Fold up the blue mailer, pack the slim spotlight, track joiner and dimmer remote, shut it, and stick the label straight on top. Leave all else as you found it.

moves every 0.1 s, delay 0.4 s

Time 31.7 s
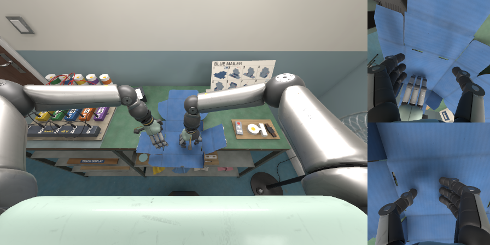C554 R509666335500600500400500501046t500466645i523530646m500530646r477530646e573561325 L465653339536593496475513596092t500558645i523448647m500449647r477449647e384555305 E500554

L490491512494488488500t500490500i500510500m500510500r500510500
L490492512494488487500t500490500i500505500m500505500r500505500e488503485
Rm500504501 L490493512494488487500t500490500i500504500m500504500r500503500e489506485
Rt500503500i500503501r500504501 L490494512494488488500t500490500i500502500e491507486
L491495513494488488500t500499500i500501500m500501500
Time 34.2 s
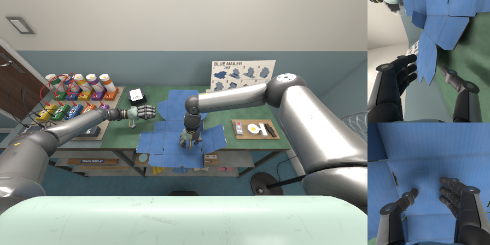C554 R509666335500600500400500501044t500468645i523531647m500530647r477530647e573561325 L449655379596520521475595519050t500535645i523467647m500467647r477468647e385590294 E500554

Rm500505501
Rm500503501 L501500500
Ri500503501 L506500500
R500507499m500502501 L524499501
R500509499i500502501r500507501 L543499501
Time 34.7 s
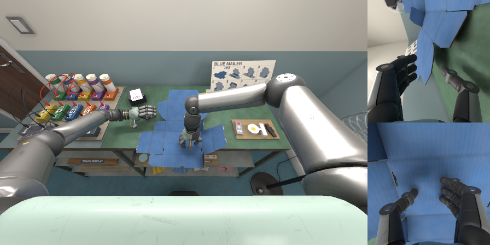C554 R509666335500600500400500501048t500468645i523532646m500534646r477530646e573561325 L449655379595521522475595519050t500535645i523467647m500467647r477468647e386591294 E500554

Rm500501501r500508501 L552499502
L547498500501500501500
Ri500502501m500501501 L528495492506504502500
Ri500501501r500503501 L508491484511509502500
Rt500504500i500498500m500498500r500499500 L499490481513511503500
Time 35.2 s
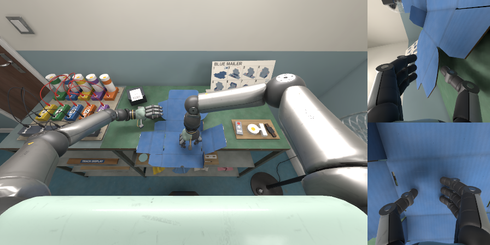C554 R509666335500600500400500501048t500467645i523532646m500533646r477531646e573561325 L464655380595521522475595519050t500535645i523467647m500467647r477468647e390594296 E500554

Rt500508499i500496500m500496500r500496500 L498491480513511504500
Rt500509499r500496500 L498494480513511504500
L498497480513512504500t500499500
Rt500507499i500497500m500497500r500497500 L497501480513512505500
Rt500504499i500498500 L493505482511510506500
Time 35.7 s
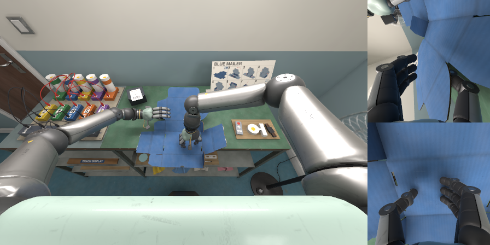C554 R509666335500600500400500501047t500467645i523531646m500532646r477531646e573561325 L471651373597522512475588540051t500535645i523467647m500467647r477468647e387590296 E500554

Rt500502500i500499500m500498500r500499500 L485513487504506507500
Rt500501500m500499500 L478517490498501507500
Rt500500501i500501500 L476507484496497505500t500498500
L483493478496495503500e474488477
Rt500499501m500500501r500500501 L503486475496493502500e475489476
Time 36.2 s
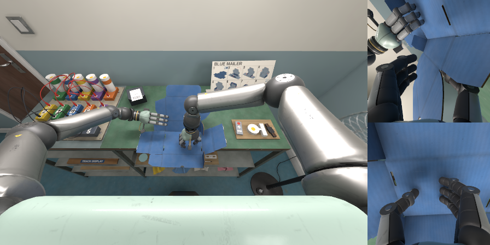C554 R508666335500600500400500501043t500470644i523529646m500531646r477530646e573561325 L465655363595532499475576560051t500536645i523467647m500467647r477468647e384583297 E500554

L525485477496493502500t500497499
L539493485495493502500
L542503495495493502500t500497499
L540514505495492501500
L531520512496493501500
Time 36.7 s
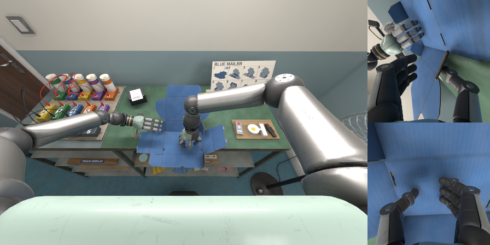C554 R509666335500600500400500501043t500469644i523529646m500530646r477530646e573561325 L465652353593537506466578552051t500536645i523467647m500467647r477468647e374578287 E500554

L518514509498496501500
L503500502499498501500
Rt500498501 L487483495497496501500
L474469492494494500500t500501501
L466466492493492500500t500502501
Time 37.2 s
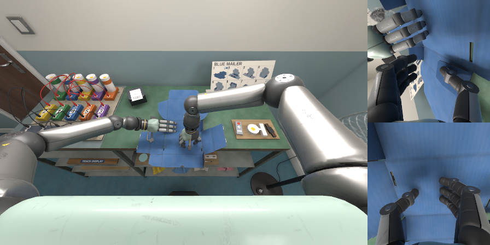C554 R508666335500600500400500501043t500470644i523530646m500531646r477530646e573561325 L481658355591540514458581541048t500533644i523467647m500467647r477468647e379586290 E500554

L464471490492492501500
L466482481492492500500
L471494471492492498500
L478506462493493496500
L483511457494494496500
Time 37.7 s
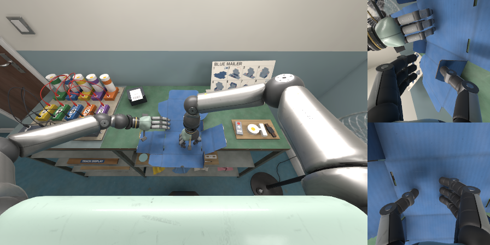C554 R508666335500600500400500501043t500469644i523530646m500530646r477530646e573561325 L465644350588543521452584525050t500534645i523467647m500467647r477468647e367576279 E500554

L485514455494495496500
L485514456494495496500
L485514456494495495500
L486516457494495495500
L487522463494495496500
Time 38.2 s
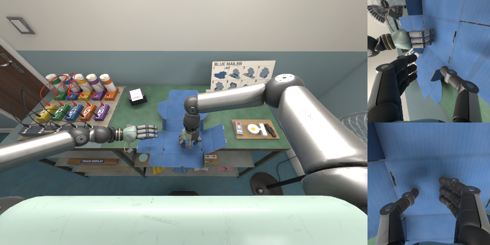C554 R508666335500600500400500501043t500469644i523530646m500530646r477530646e573561325 L454648329587541527456589509050t500534645i523467647m500467647r477468647e358570260 E500554

L490530470495496497500
L494541482e505519508
L504542495e509527517
L525524503500500500500
L539500504
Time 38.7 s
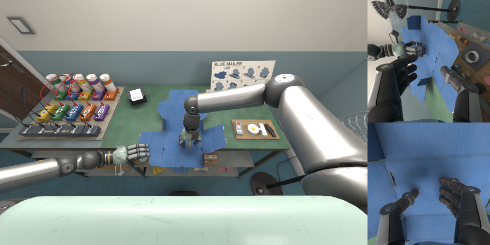C554 R508666336500600501400500501043t500469644i523530646m500530646r477530646e573562325 L446660309588537530462592496050t500534645i523467647m500467647r477468647e356568250 E500554

L531477501499501502500
L519464497499503504500
L520464496499504504500
L530471495499505503500
L538485497499505503500
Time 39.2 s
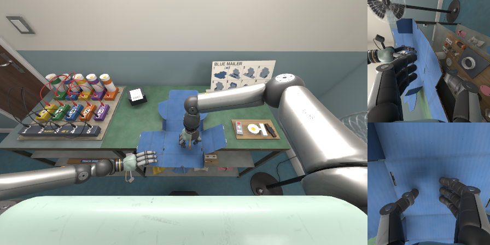C554 R508666335500600500400500501043t500469644i523530646m500530646r477530646e573561325 L459663309587539529461592495050t500535645i523467647m500467647r477468647e359576256 E500554

L541500500498505503500t500498499
L537516502498505503500t500497499
L529525504499504503500e518525528
L516518503499502502500
hold
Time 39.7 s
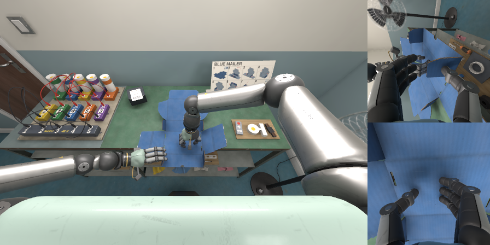C554 R508666336500600500400500501043t500469644i523530646m500530646r477530646e573561325 L476655308587545520455589497050t500535645i523467647m500467647r477468647e360576260 E500554

Lt500502501
Lt500504501
hold
Lt500505501
L498497499t500507501i500499500m500499500r500499500
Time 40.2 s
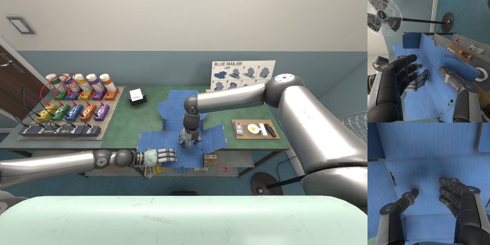C554 R508666336500600501400500501043t500469644i523530646m500530646r477530646e573561325 L482661309587547517453588497046t500531644i523467647m500467647r477468647e365582268 E500554

L490484496500501500500t500512501i500495500m500496500r500495500
R504510499 L481471493501500500500t500516501i500492500m500492500r500492500
L474467493503495497500t500518500i500490500m500490500r500489500
L471470493505490494500t500516499i500489500m500489500r500488500
L472481493505489492500t500510499i500488500m500488500r500488500
L475495494505489491500t500507500i500488500m500488500r500488500
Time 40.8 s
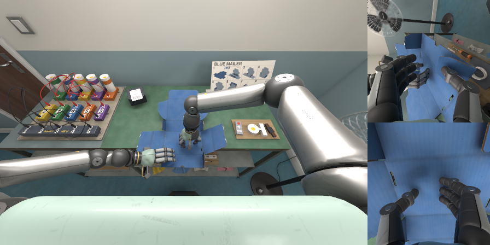C554 R508666335500600500400500501043t500469644i523530646m500530646r477530646e573561325 L476653307587546519453588498063t500543645i523462647m500462647r477462647e361576263 E500554

L480514494504488489500t500507500i500488500m500488500r500489500
L486529492503489488500
L492536492503491490500
L500536493502493492500
L515530497
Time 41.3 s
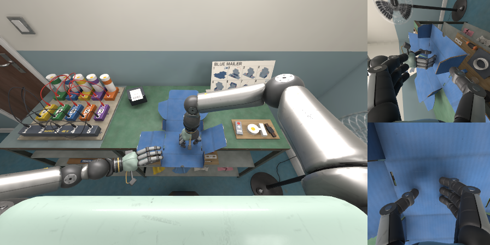C554 R508666336500600501400500501043t500469644i523530646m500530646r477530646e573562325 L462650304587530540469595497095t500557645i523445647m500444647r477445647e356568250 E500554

L528522502e515531514
L537508506
L538494508498500500500
L525477508492502498500
L508467508487505495500
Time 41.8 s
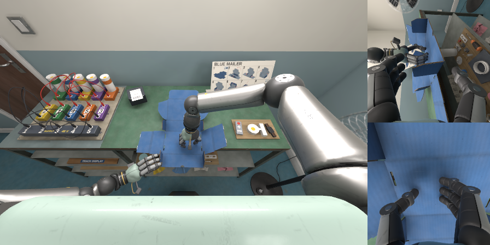C554 R508666336500600501400500501043t500469644i523530646m500530646r477530646e573561325 L466665302586520547478598498100t500559645i523442647m500442647r477443647e363587254 E500554

L500468510484506494500
L499472515483506494500
L499477518483506494500t500497501
L499481522483506493500
L499485525483506494500t500495501
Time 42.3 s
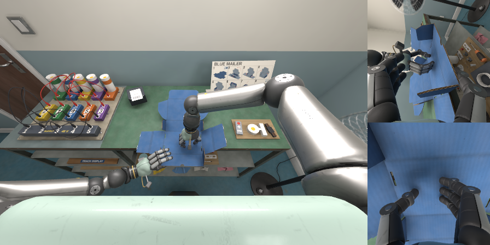C554 R508666336500600500400500501043t500469644i523530646m500530646r477530646e573561325 L476653307590522538485597479103t500562644i523442647m500442647r477442647e362583258 E500554

L499488528483506494500t500493502
R504510498 L499491532483506494500t500491502e508502522
L500494532485505494500t500490502e509504522
L501497521491503497500t500489502
L497500506496500499500t500489501
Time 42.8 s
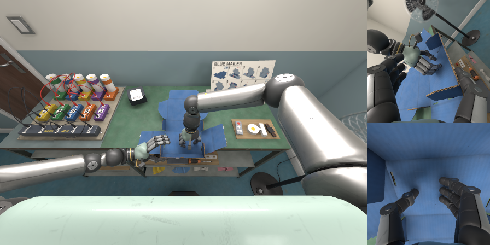C554 R508666336500600501400500501043t500469644i523530646m500530646r477530646e573561325 L475645320596520521493586450105t500565644i523442647m500442647r477442647e362579264 E500554

L483502491495498500500t500490501
L470505483490498501500
L464507485487498501500
L466507492486499501500t500497500
L472508501484501501500t500499500
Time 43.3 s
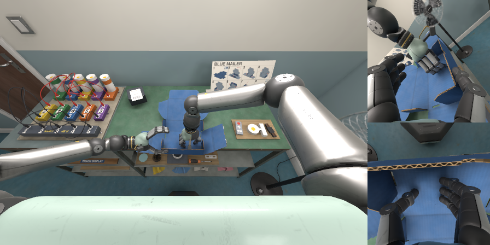C554 R508666336500600501400500501043t500470644i523530646m500530646r477530646e573561325 L470644323597518515496576436097t500557645i523442647m500442647r477442647e363579267 E500554

L479508507483502501500t500504500
L482507511483503501500t500506500
L482507513483504501500
L482507514484504501500t500503499
L484506516483502500500
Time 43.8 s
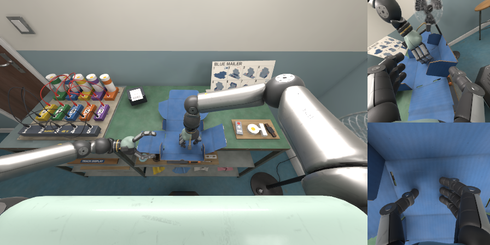C554 R508666336500600501400500501043t500469644i523530646m500530646r477530646e573561325 L455648322597523508494554416096t500555646i523442647m500442647r477442647e360574262 E500554

L492505525483500500500
L498504535482498500500
L501503540482497500500
L502503540482497500500
L502503541482497500500
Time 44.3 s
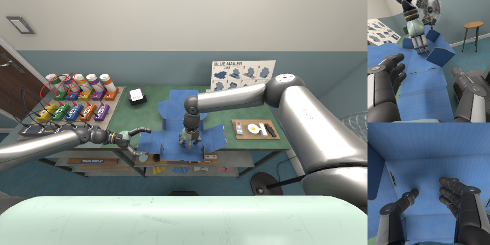C554 R509666336500600501400500501043t500469644i523530646m500530646r477530646e573561325 L447651330597524498491529405099t500559645i523442647m500442647r477442647e364577271 E500554

L502504540482497500500
L502504539482497500500
L502503536484497500500e534505534
L501501521491498500500e520502519
hold
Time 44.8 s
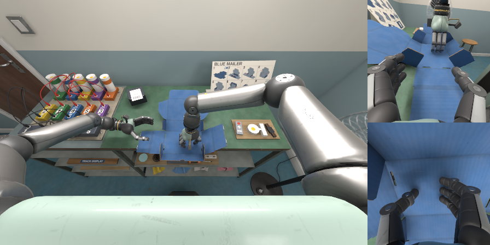C554 R508666335500600501400500501043t500469644i523530646m500530646r477530646e573561325 L447654354598521495497491400100t500559645i523442647m500442647r477442647e377584289 E500554

hold
hold
L502500500
hold
Lt500504499i500497499m500497499r500496499
